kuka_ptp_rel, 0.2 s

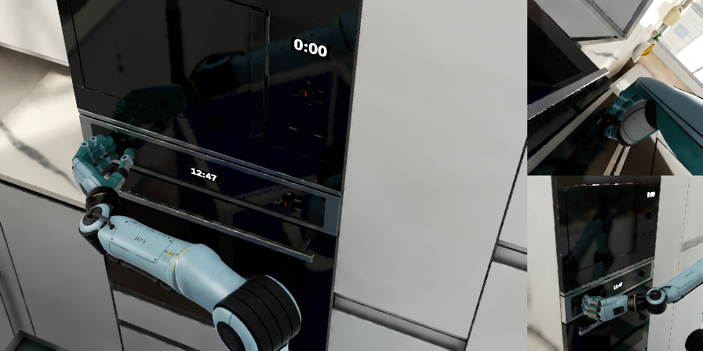R joints -113 -36 33 118 -109 34 16, 224 505 1097, 71 71 0, -68 68 -28, 21, tips 18 36 148, 25 75 149, 5 74 149, -15 71 145, -32 74 130. Camera 25 -856 2391, 25 66 -71, 93 -36 0

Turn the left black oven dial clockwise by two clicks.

PTP_REL {A1 0.32, A2 -2.08, A3 3.10, A4 -0.73, A5 -4.71, A6 0.88, A7 7.66}
GRIP(5.7)
